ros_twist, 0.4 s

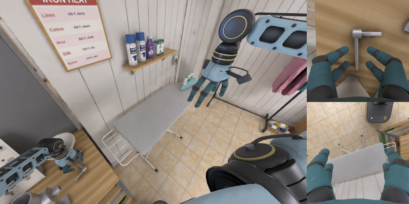R 311 -374 491, 0 0 -100, 0 100 0, 112, tips 19 -66 131, 19 66 131, -19 66 131, -19 -66 131. L 539 257 64, 0 0 -100, -59 81 0, 36, tips 19 26 131, 19 -26 131, -19 -26 131, -19 26 131. Base. Camera 127 -41 749, 65 -35 -67, -48 -88 0

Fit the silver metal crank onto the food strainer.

right_twist: {linear: {x: 0.000, y: 0.000, z: 0.000}, angular: {x: 0.00, y: 0.00, z: 0.00}}
right_gripper: {position: 0.112}
right_thumb: {thumb_x: 0.000, thumb_y: 0.000, thumb_z: 0.000}
right_index: {index_x: 0.000, index_y: 0.000, index_z: 0.000}
right_middle: {middle_x: 0.000, middle_y: 0.000, middle_z: 0.000}
right_ring: {ring_x: 0.000, ring_y: 0.000, ring_z: 0.000}
left_twist: {linear: {x: 0.008, y: 0.000, z: -0.083}, angular: {x: 0.00, y: 0.01, z: 0.02}}
left_gripper: {position: 0.036}
left_thumb: {thumb_x: 0.000, thumb_y: 0.000, thumb_z: 0.000}
left_index: {index_x: 0.000, index_y: 0.000, index_z: 0.000}
left_middle: {middle_x: 0.000, middle_y: 0.000, middle_z: 0.000}
left_ring: {ring_x: 0.000, ring_y: 0.000, ring_z: 0.000}
cmd_vel: {linear: {x: 0.000, y: 0.000}, angular: {z: 0.000}}
